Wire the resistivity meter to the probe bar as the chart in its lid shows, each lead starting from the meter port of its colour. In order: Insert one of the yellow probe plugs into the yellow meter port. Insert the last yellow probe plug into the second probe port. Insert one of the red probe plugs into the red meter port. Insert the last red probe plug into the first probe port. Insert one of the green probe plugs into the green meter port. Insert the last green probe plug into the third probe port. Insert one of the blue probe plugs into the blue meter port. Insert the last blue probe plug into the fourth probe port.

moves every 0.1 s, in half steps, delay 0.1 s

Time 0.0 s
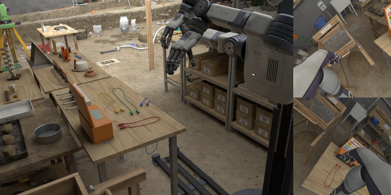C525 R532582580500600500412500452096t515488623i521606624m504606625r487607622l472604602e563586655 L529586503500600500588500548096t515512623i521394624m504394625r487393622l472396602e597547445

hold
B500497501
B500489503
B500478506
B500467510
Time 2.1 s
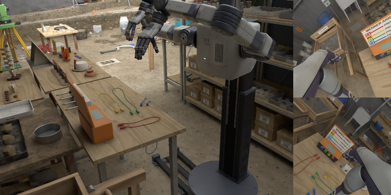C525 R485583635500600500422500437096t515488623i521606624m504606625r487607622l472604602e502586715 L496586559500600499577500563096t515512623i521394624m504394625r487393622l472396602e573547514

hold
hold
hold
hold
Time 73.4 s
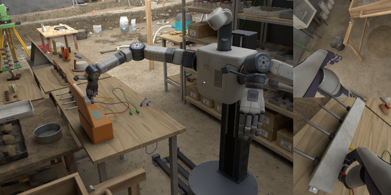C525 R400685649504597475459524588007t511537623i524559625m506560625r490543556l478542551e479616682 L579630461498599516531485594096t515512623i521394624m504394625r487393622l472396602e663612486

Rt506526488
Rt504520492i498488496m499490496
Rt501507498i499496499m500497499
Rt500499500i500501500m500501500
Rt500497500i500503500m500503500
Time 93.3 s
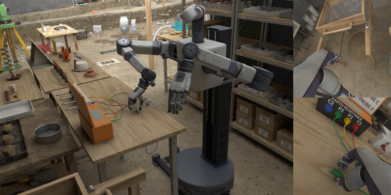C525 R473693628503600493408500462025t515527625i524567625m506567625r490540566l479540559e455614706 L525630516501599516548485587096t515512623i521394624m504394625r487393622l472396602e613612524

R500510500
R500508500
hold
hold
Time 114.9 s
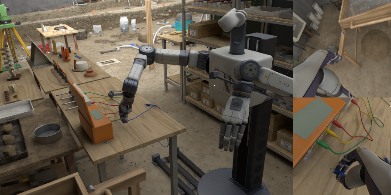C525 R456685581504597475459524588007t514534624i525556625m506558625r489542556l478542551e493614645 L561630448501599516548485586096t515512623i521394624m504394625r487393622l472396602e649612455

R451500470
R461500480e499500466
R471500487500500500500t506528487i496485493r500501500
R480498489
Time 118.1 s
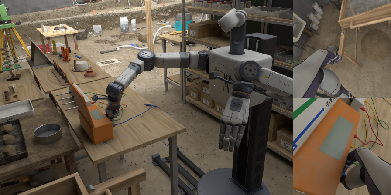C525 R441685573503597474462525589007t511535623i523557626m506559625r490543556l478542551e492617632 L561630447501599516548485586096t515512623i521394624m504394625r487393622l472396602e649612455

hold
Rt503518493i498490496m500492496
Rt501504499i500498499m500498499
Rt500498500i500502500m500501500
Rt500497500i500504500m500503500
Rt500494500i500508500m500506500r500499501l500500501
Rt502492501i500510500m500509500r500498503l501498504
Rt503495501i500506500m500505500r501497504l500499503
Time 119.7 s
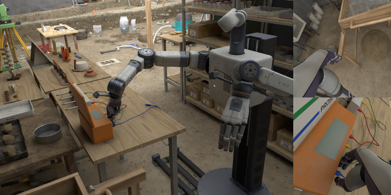C525 R445679575503597474462525589025t515527624i523567626m507567626r490540565l478540559e492612637 L561630447501599516548485586096t515512623i521394624m504394625r487393622l472396602e649612455

R560452532l500499501
R565454536
R562456534
R555462530
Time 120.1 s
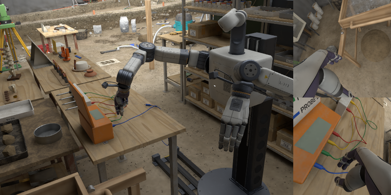C525 R458669582503597474462525589025t515527624i523567626m507567626r490540566l478539560e494607650 L561630448501599516548485586096t515512623i521394624m504394625r487393622l472396602e649612455

R542472523
R529482516
R514490508
hold
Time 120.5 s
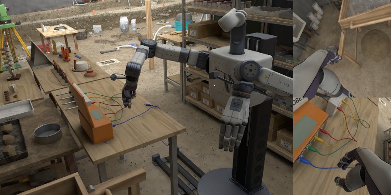C525 R466663586503597474462525589025t515527624i523567626m507567626r490540566l478539560e496605655 L561630447501599516548485586096t515512623i521394624m504394625r487393622l472396602e649612455

hold
hold
B500496500
B500488500
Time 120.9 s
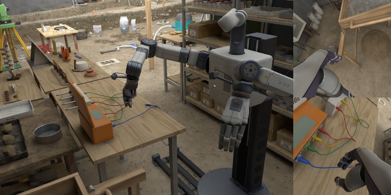C525 R466663586503597475462525589025t515527624i523567626m507567626r490540566l478539560e496605655 L561630447501599516548485586096t515512623i521394624m504394625r487393622l472396602e649612456

B500478500
B500467501
B501457501
B501450501
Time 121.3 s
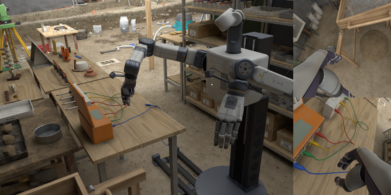C525 R461663596503597475462524589025t515527624i523567626m507567626r490540566l478539560e489605667 L557630457501599517548485586096t515512623i521394624m504394625r487393622l472396602e643612467

B500444501
B500439501
B500435501
B500432501
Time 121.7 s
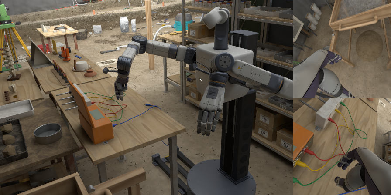C525 R449663617503597475462525589025t515527624i523567626m507567626r490540566l478539560e476605689 L545630479501599517548485587096t515512623i521394624m504394625r487393622l472396602e631612491

R499502501 B501433501
B501435501
B500439501
B500444501
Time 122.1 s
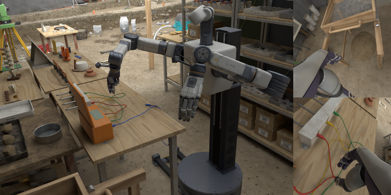C525 R434663643503597474461525589025t515527624i523567626m507567626r490540566l478539560e462605714 L531630505501599516547485587096t515512623i521394624m504394625r487393622l472396602e617612516

B500450500
B500457500
B500467500
B500477501
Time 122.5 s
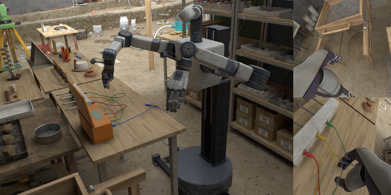C525 R425663661504597474461525589025t515527624i523567626m507567626r490540566l478539560e453605731 L521629523501599516547485587096t515512623i521394624m504394625r487393622l472396602e608612533

B500488501
hold
hold
hold
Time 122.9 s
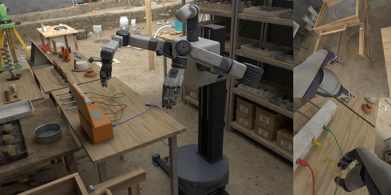C525 R423663665504597474461525589025t515527624i523567626m507567626r490540566l478539560e452605733 L519630527501599516547485587096t515512623i521394624m504394625r487393622l472396602e607612535

hold
hold
hold
hold
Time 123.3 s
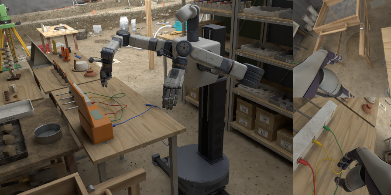C525 R423663664503597474461525589025t515527624i523567626m507567626r490540566l478539560e452605733 L519630527501599516547485587096t515512623i521394624m504394625r487393622l472396602e607612535

hold
hold
R499500499499498501500
R496500496497494503500
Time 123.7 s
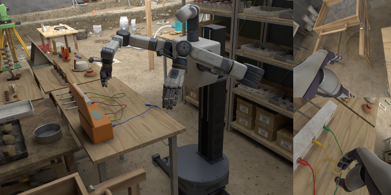C525 R423663664503597474461525589025t515527624i523567626m507567626r490540566l478539560e452605733 L519630526501599516547485587096t515512623i521394624m504394625r487393622l472396602e607612535

R491498492494490503500
R487498488493484504500
R483498484490478507500
R480494481489474512500e505496515
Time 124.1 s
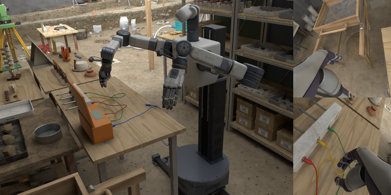C525 R420663662503596471452527583025t515527624i523567626m507567626r490540566l478539560e452606735 L519630526501599516547485587096t515512623i521394624m504394625r487393622l472396602e607612535

R477490478488470513500e505496515
R475486474488464516500e505498518
R472484471488458519500e506498522
R472478468488452524500e506502522
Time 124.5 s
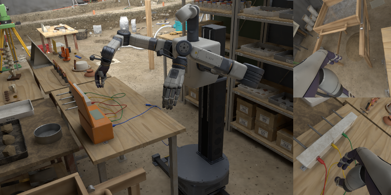C525 R415661656502593463430528566025t515527624i523567626m507567626r490540566l478539560e453605738 L519630527501599516547485587096t515512623i521394624m504394625r487393622l472396602e607612535

R474470467490446529500e508502527
R476464464490442534500e509500528
R479458464493440540500e509500528
R486452462499436545500e509502528
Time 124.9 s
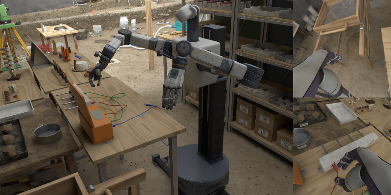C525 R409654649498590456405512530025t515527624i523567626m507567626r490540566l478539560e455605744 L519630527501599516547485587096t515512623i521394624m504394625r487393622l472396602e607612535

R492446465500432552500e512504534
R498442465505430559500e512506534
R500444467510428568500
R499456472518428577500
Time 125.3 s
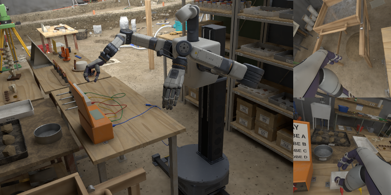C525 R407642641484588455406472479025t515527624i523567626m507567626r490540566l478539560e457606750 L519630527501599516547485587096t515512623i521394624m504394625r487393622l472396602e607612535

R499472477524432586500
R507484481528434593500e505530521
R515492484534434598500e506530525
R525498488536434605500e508528524
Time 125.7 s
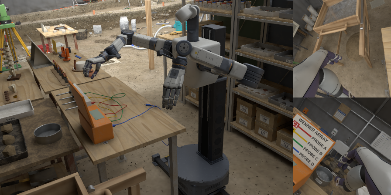C525 R407636636452576455462437432025t515527624i523567626m507567626r490540566l478539560e458611755 L519630526501599516547485587096t515512623i521394624m504394625r487393622l472396602e607612535

R534504493537436606500e509526525
R544502497539436613500
R547480506535438623500
R551458515531440631500
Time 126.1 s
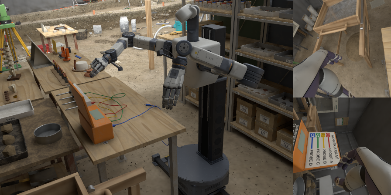C525 R414634634428538442546464419025t515527624i523567626m507567626r490540566l478539560e461615760 L519630527501599516547485587096t515512623i521394624m504394625r487393622l472396602e607612535

R550450525528444634500
R549460533529446635500
R544478541534448633500
R538496550536450631500
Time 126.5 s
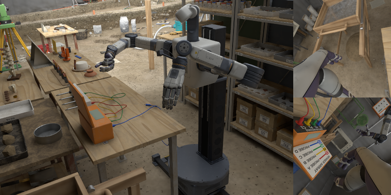C525 R426623639447486416571547447025t515527624i523567626m507567626r490540566l478539560e466617768 L519630527501599516547485587096t515512623i521394624m504394625r487393622l472396602e607612535

R527512559540452626500
R515524566546452620500
R502530571550454610500
R494526568550454599500
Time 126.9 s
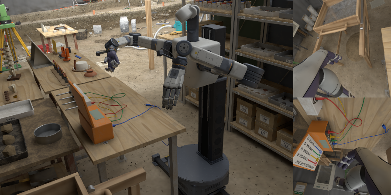C525 R433627652496490401510599489025t515527624i523567626m507567626r490540566l478539560e471617774 L519630527501599516547485587096t515512623i521394624m504394625r487393622l472396602e607612535

R488518560548456586500
R485512554546456576500
R485508551544456567500
R483504553544458558500
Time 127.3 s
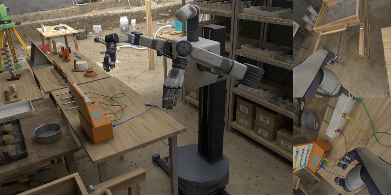C525 R432633665524532408449584516025t515527624i523567626m507567626r490540566l478539560e473616776 L519630526501599516547485587096t515512623i521394624m504394625r487393622l472396602e607612535

R480500556545462551500
R479496557545464545500e503480500
R479496557544466538500
R482492557542470534500
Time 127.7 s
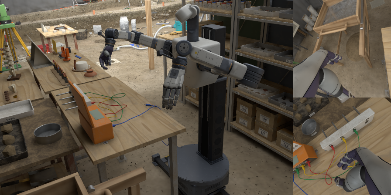C525 R427635679528569433418553520025t515527624i523567626m507567626r490540566l478539560e474613776 L519630527501599516547485587096t515512623i521394624m504394625r487393622l472396602e607612535

R483492556540474530500
R483488556538476524500
R485488551535478519500
R487486546532482516500
